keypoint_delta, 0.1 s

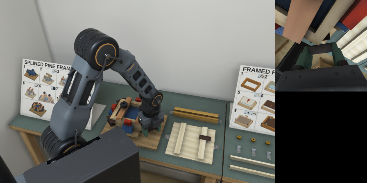R 24 780 733, -1 100 1, 89 0 45, 51. Base. Camera 882, -3 61 79, 100 4 0

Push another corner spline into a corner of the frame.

R499501503508500505491500496
